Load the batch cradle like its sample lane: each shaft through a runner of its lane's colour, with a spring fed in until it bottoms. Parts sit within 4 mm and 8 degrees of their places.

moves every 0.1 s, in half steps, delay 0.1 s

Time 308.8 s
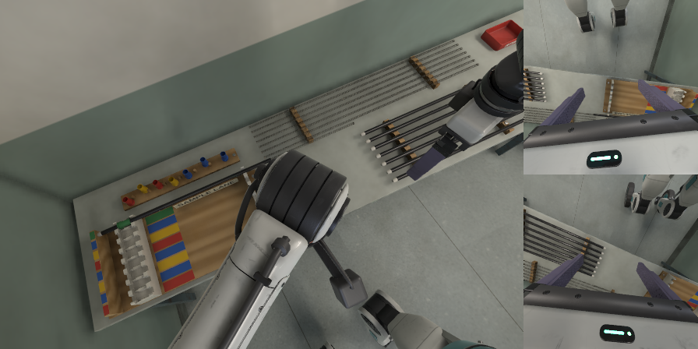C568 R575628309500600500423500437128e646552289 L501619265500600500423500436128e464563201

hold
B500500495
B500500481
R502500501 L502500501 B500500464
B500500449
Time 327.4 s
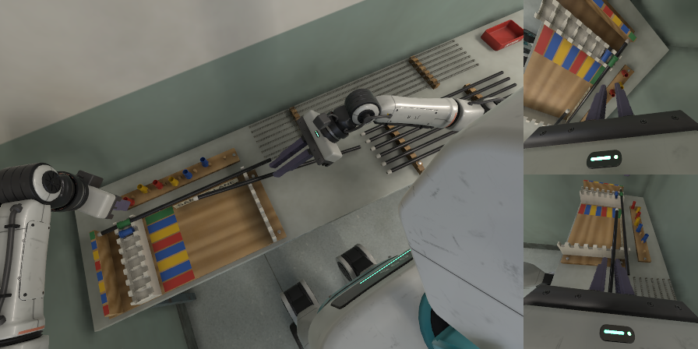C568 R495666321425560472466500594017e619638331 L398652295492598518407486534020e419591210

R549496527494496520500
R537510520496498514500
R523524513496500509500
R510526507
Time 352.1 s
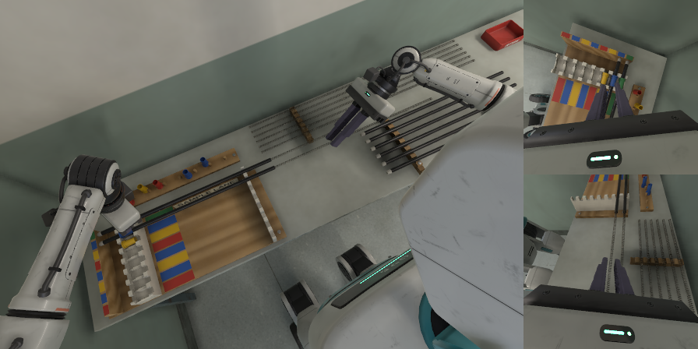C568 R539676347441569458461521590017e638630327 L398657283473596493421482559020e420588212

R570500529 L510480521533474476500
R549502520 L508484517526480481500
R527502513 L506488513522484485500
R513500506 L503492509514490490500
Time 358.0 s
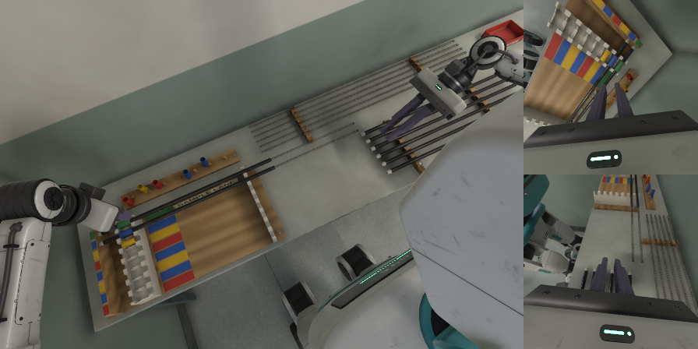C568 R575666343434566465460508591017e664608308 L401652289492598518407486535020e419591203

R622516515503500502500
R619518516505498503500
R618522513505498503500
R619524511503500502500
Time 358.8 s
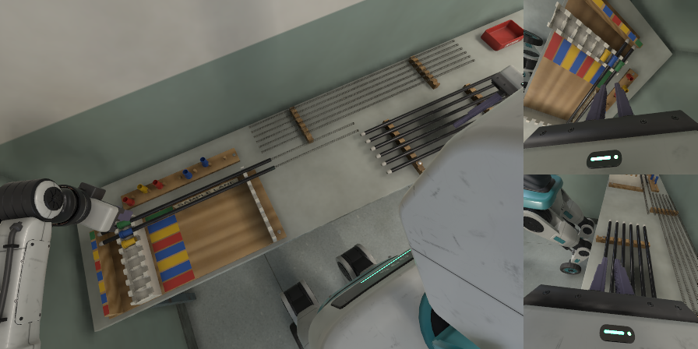C568 R627675350430564469460500592017e667600303 L401651289492598518407486535020e419591203

R561516506500500500500
R537510503500500500500
R519506500
hold
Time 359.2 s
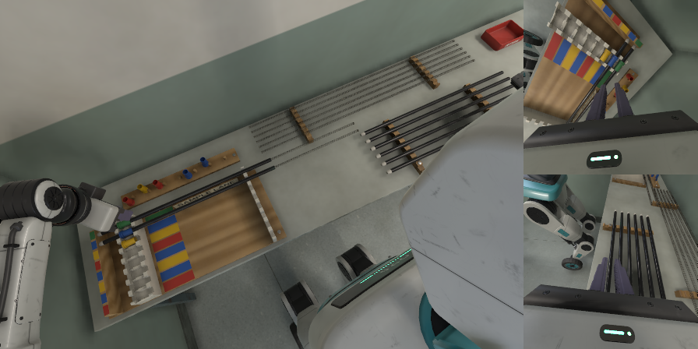C568 R637677351429564470460500592017e666604304 L401651289492598518407486534020e419591203

hold
R500500500
hold
hold
R501512503
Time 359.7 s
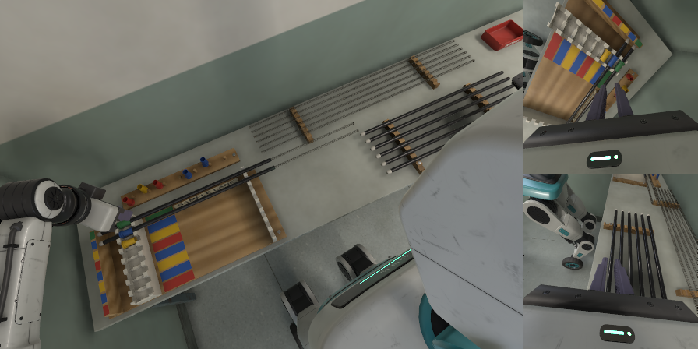C568 R637677351430564469460500592017e666604305 L401651289492598518407486535020e419591203

R499526504500498500500
R499530504
R499530502
R500524500
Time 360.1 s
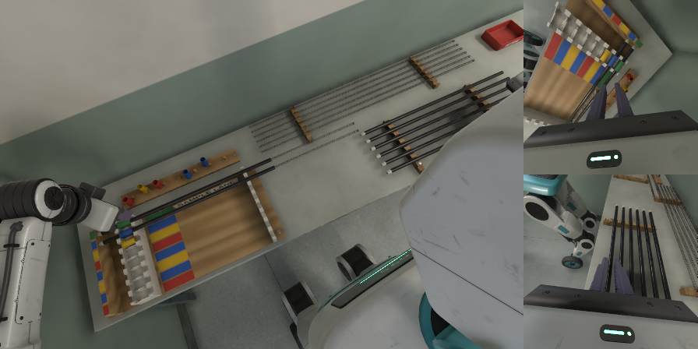C568 R637683351430564469459500591017e665609307 L401651289492598518407486535020e419591203

R500518500
R500510500
hold
hold
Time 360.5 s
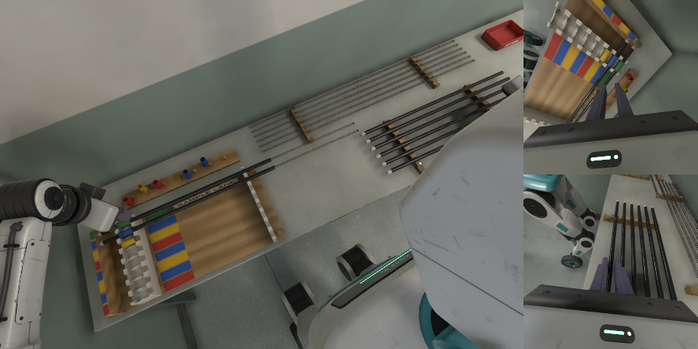C568 R637686351430564469459500591017e664611307 L401651289492598518407486535020e419591203

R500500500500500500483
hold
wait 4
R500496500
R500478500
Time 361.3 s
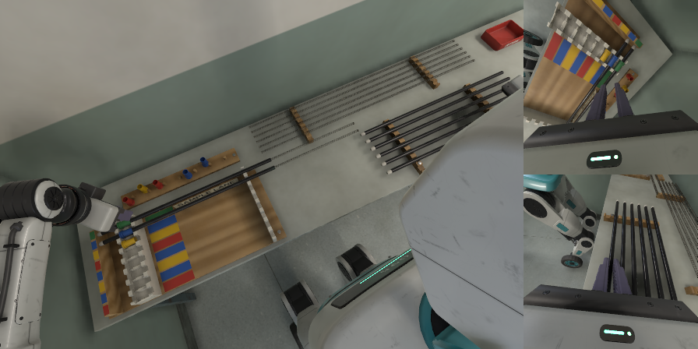C568 R637686351430564469459500591011e664610307 L401651289492598518407486535020e419591203

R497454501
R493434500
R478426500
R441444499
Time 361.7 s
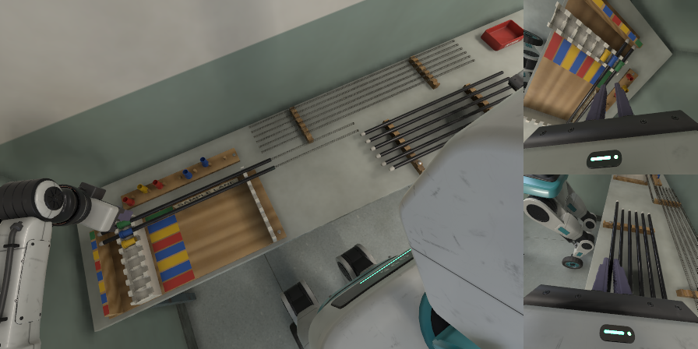C568 R635675351430565469459500591012e666602304 L401651289492598518407486534020e419591203

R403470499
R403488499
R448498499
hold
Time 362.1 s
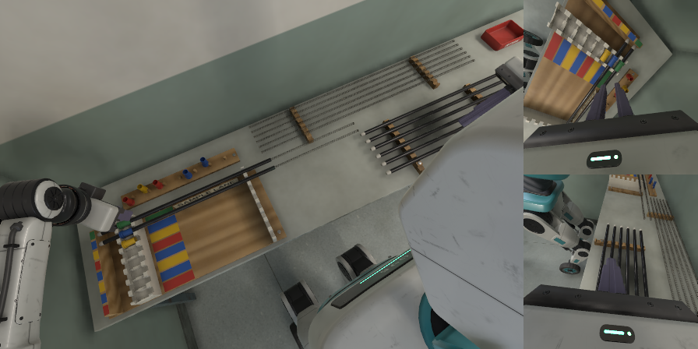C568 R617668351430565468459500591000e667598302 L401652289492598518407486534020e419591203

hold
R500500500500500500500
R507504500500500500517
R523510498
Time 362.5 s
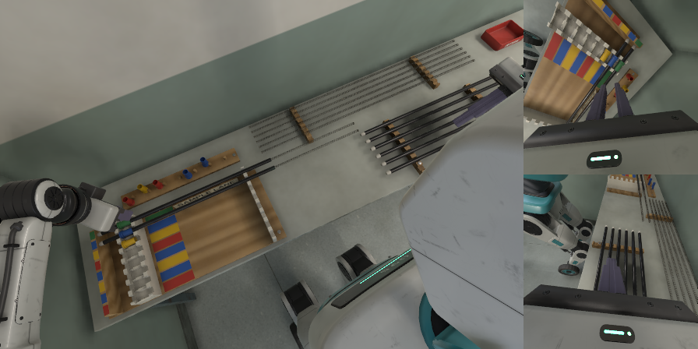C568 R617669351430564469459500591000e667598302 L401651289492598518407486535020e419591203

R543518500
R562528500
R566532498
R559526498
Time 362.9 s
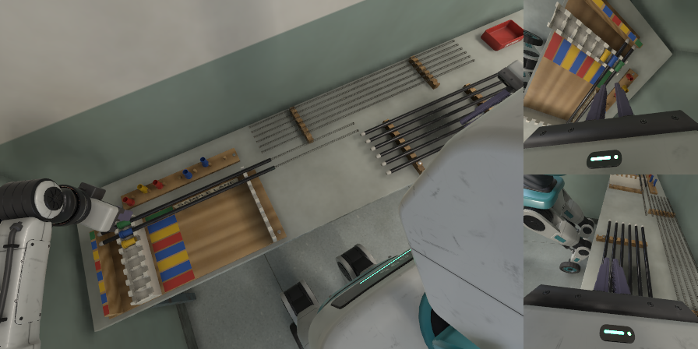C568 R628673351430564469459500591017e667601303 L401651289492598518407486535020e419591203

R544520498
R529514500
R514506500
R504502501
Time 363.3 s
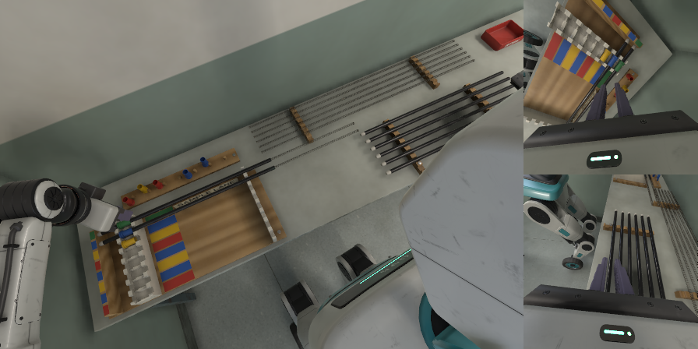C568 R637677351430564469459500591017e666605305 L401651289492598518407486535020e419591203

R502500501500502500500
hold
hold
hold
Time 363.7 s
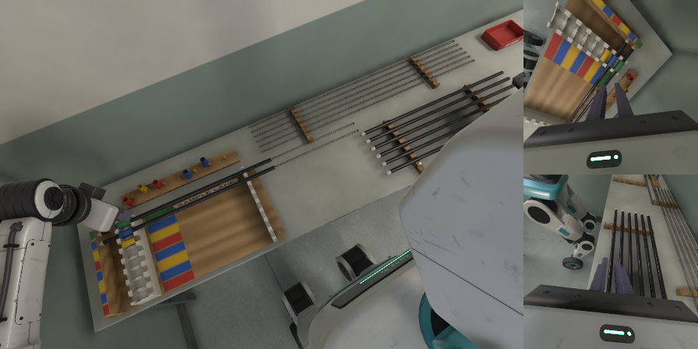C568 R637677351430564469460500592017e666604305 L401651289492598518407486534020e419591203

R494512501
R492526502
R493530503
R497528501
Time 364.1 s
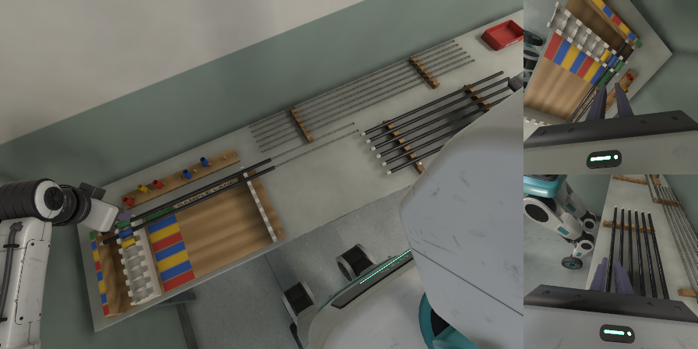C568 R636682351430564469460500592017e665607306 L401651289492598518407486535020e419591203

R498524499
R498520499
R500512500
hold
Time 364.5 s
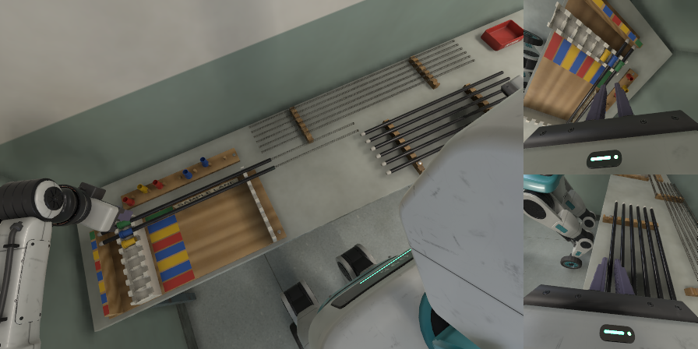C568 R636686351429564469460500592017e664610307 L401651289492598518407486535020e419591203

hold
hold
R500500500501500498483
hold
hold
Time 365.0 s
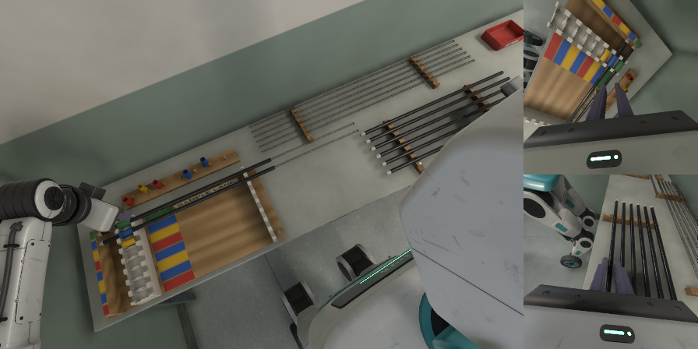C568 R636686351430565470460500592017e665609306 L401651289492598518407486535020e419591203

hold
hold
hold
R500488500
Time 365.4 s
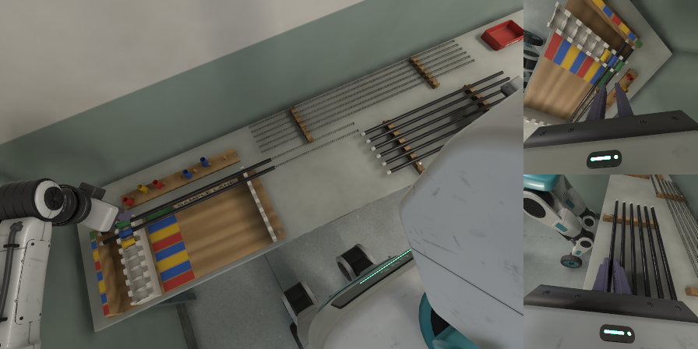C568 R636686351430565470460500592011e665609306 L401651289492598518407486535020e419591203

R500466500
R497442501
R488426500
R461432501
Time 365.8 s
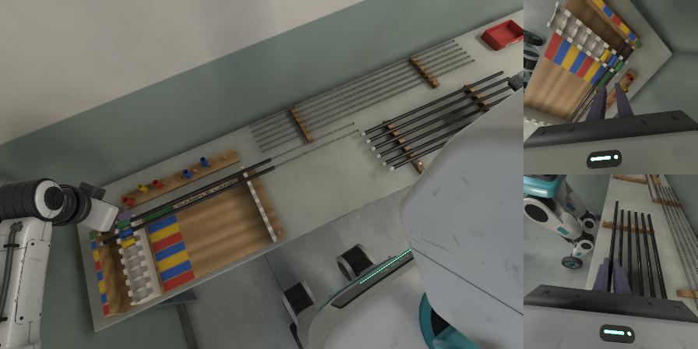C568 R635675351430565470460500592011e666601304 L401651289492598518407486534020e419591203

R421456501
R391480498
R380494498
R376500500
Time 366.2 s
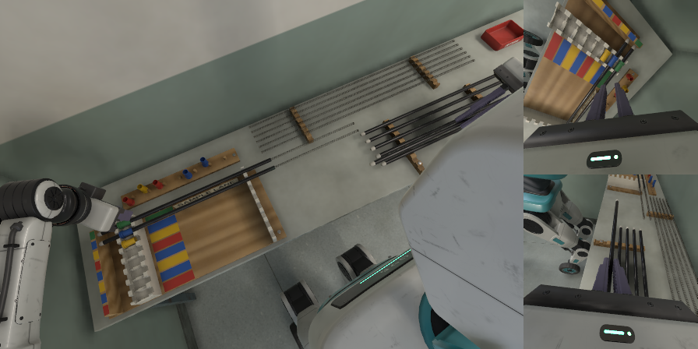C568 R613669351431565469460500592011e667597302 L401652289492598518407486534020e419591203

R373502500
R371502499
R371500499
R373500493
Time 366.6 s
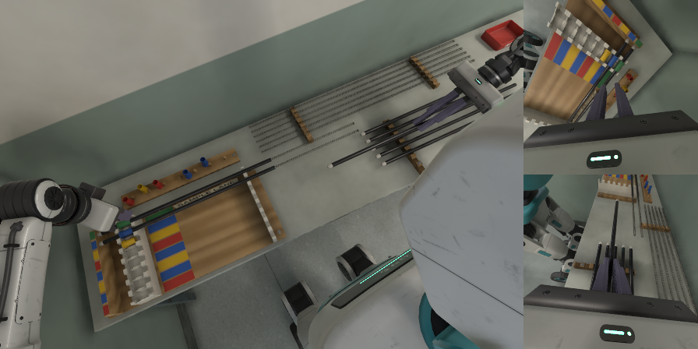C568 R585669350431565469460500592011e665606306 L401651289492598518407486534020e419591203

R374500484
R374498473
R379498462499502502500
R383498452499504502500e467538529
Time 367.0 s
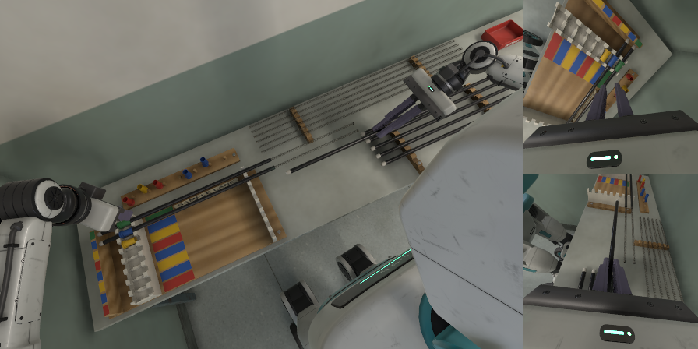C568 R557669344430565470460500592011e658618313 L401651289492598518407486535020e419591203

R385498446500504500500
R386498444
R387498443500502500500
R387498443500504500500
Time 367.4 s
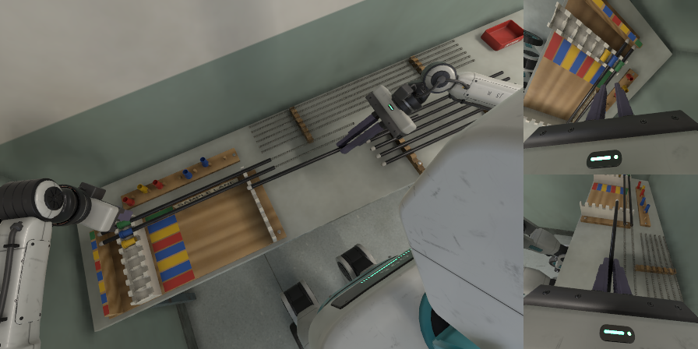C568 R532668332430566471462500593011e647628321 L401651289492598518407486534020e419591203

R389498444
R389498444500504500500
R387498443500504500500
R387498443501504498500
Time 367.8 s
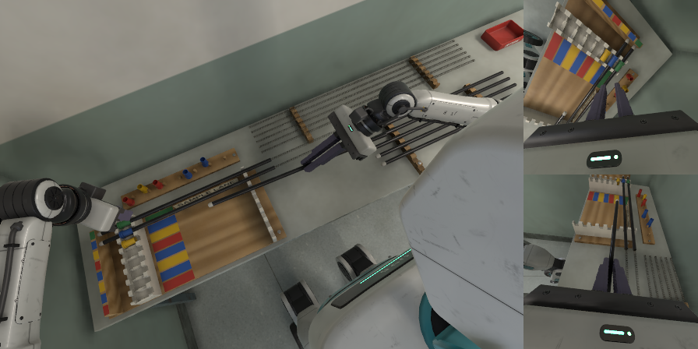C568 R506668319430566474465500594011e627637329 L401651289492598518407486535020e419591203

R390500445501504498500
R398502448501504498500
R411502454501504498500
R429506466
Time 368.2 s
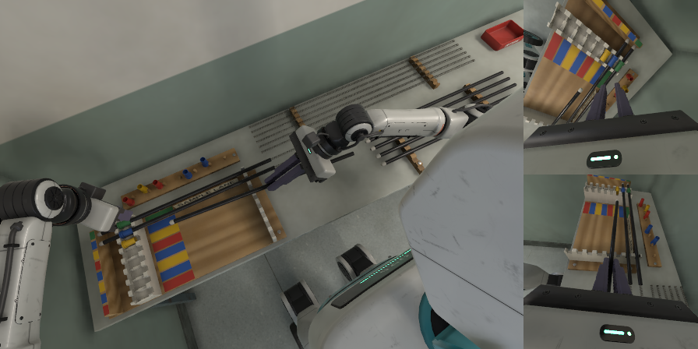C568 R483667307430568476467500595011e602641332 L401652289492598518407486534020e419591203

R448510478
R458512484
R461514486500500500500
R466514487
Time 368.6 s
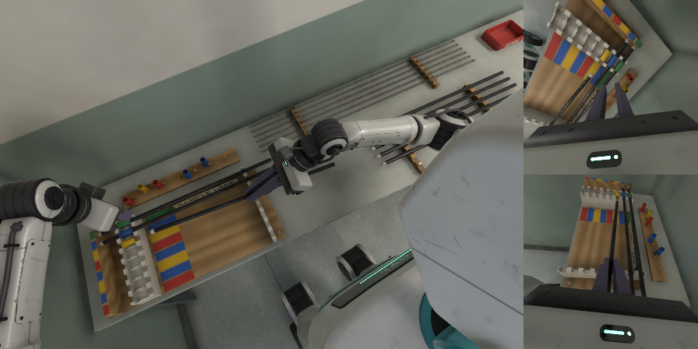C568 R473670303431568476468500595011e591643331 L401651289492598518407486535020e419591203

R472512491
R483508496
hold
hold
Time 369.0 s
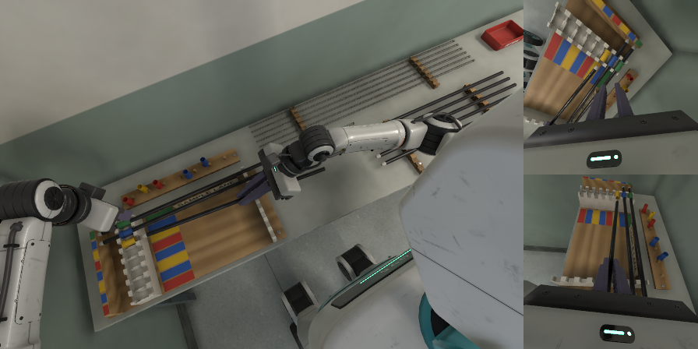C568 R469672302431568476468500595011e587644330 L401651289492598518407486535020e419591203

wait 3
R495500497
R489500495
R484500495501502498500
R486500496
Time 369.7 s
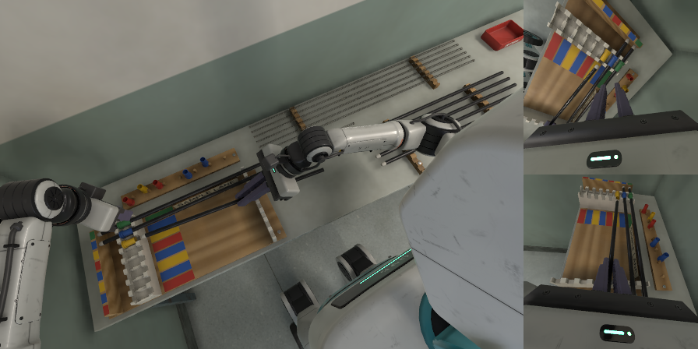C568 R467672301431568477468500595011e585644329 L401652289492598518407486534020e419591203

R485500497
R485502497
R485500497
R484502499499500502500
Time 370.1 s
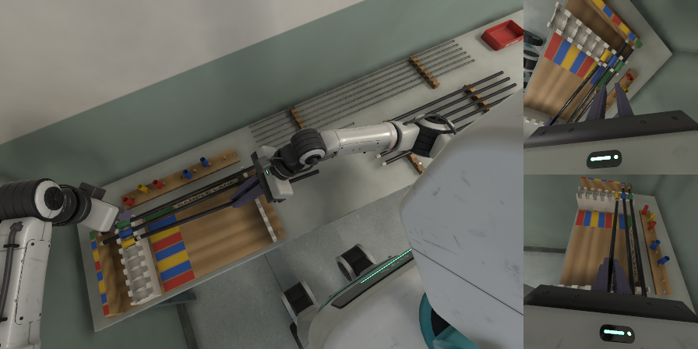C568 R464672300431569477468500595011e582644329 L401652289492598518407486534020e419591203

R486506507498496503500
R487508516498494506500
R490510519498492506500
R490510519498492506500
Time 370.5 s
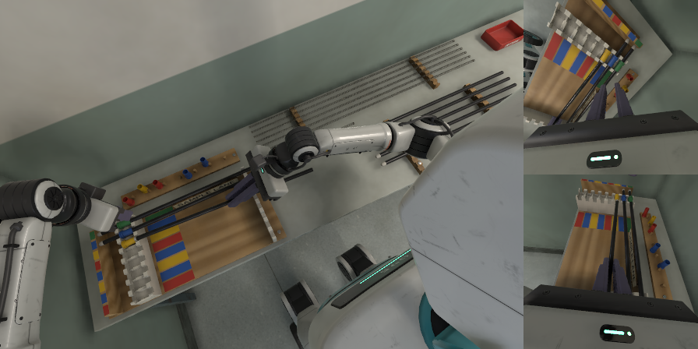C568 R461673302430566473464500593011e581644328 L401651289492598518407486535020e419591203

R488512511498494503500
R486508500
R479498491
R473496490
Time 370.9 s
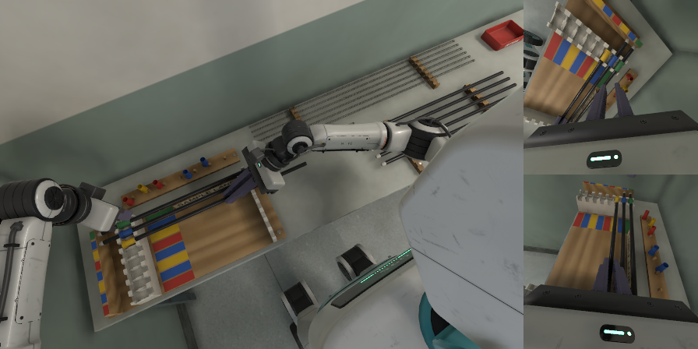C568 R458675303430565469461501592011e578644327 L401652289492598518407486535020e419591203

R468498486
R465498484
R465500484
R464502486
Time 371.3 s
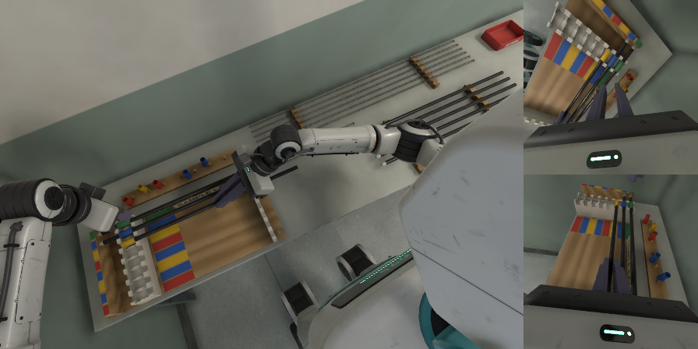C568 R450675300430565470460501592011e571643324 L401651289492598518407486534020e419591203

R466506487
R470508487
R476506489
R479502491
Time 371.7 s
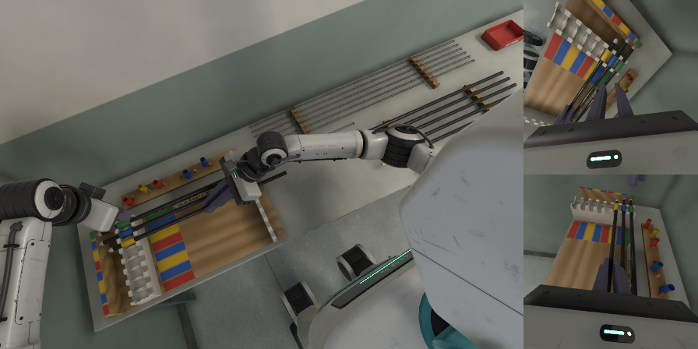C568 R443676297430565470461501592011e564643321 L401651289492598518407486535020e419591203

R483500493
R486500493
hold
hold
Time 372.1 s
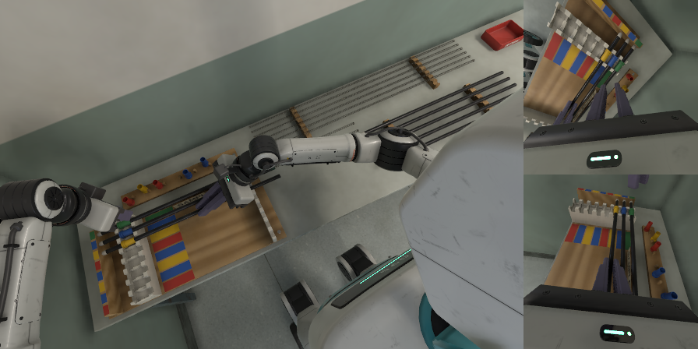C568 R440676296430565470461500592011e561642320 L401651289492598518407486535020e419591203

R500500500
hold
hold
R500500500500500500510 L500500500500500500508
R500500500500500500506
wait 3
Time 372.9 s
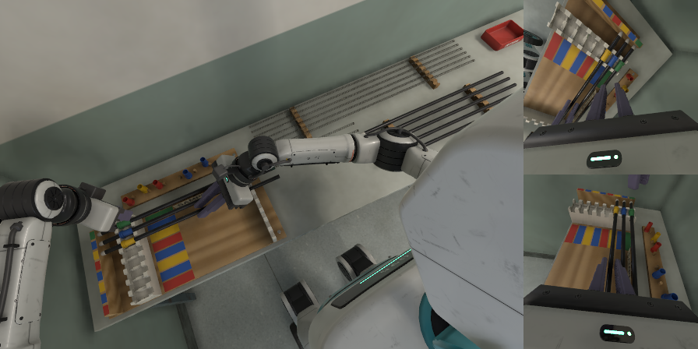C568 R440676296430565470461500592017e561642320 L401651289492598518407486535028e419591203

hold
R502488501 L499502502503496499500
R507470504 L495508504507492497500
R523456513502500501500 L488514507514484497500
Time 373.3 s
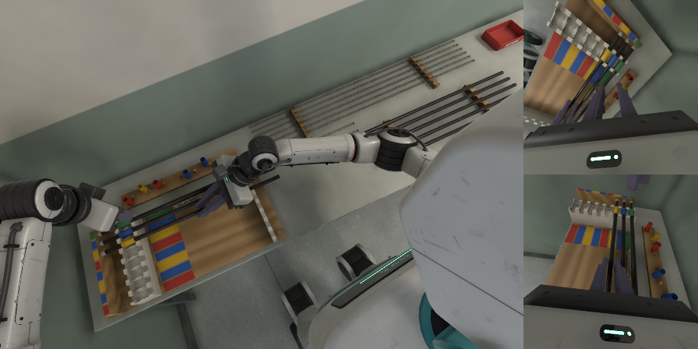C568 R440674296430565470461500592017e562641321 L401652289492598519406486532028e419591202

R544454524504500501500 L482522512521472497500
R568466542508500503500 L477528516528464494500
R589486558512500503500 L471534519536458493500
R600500566514500504500 L468536520539454492500
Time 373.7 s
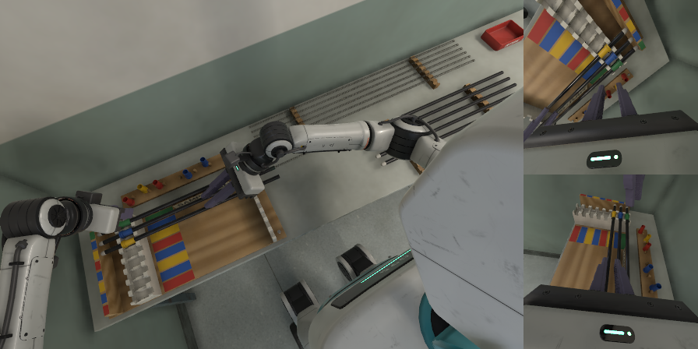C568 R452666303429565473461495592017e576639329 L396657292489593535401486508028e419597194

R604502568516498505500 L468534520538454494500
R605504569517498504500 L470532516533458493500
R606504567515500503500 L474528514530464494500
R605504566514500504500 L478530515525472495500
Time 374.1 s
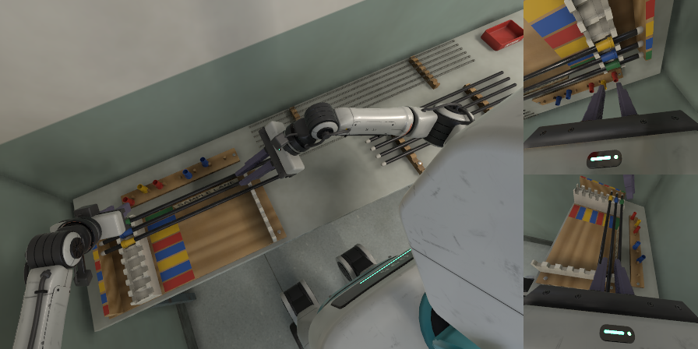C568 R475666318426565482462482591017e601639333 L389665296479582553404494472028e420602187

R604502568514500504500 L483540515514482497500
R605504569515500503500 L488542514507492500500
R605504569517500504500 L493534510503498499500
R604502568517500504500 L495520504
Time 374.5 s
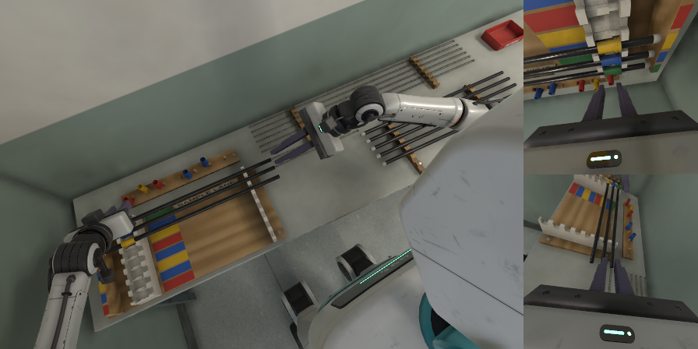C568 R499666333424564490463470588017e626635330 L386673299474577559408500461028e419604189

R604502568515500503500 L499508502
R604502568514500504500
R604500568514500504500
R604500568517500504500
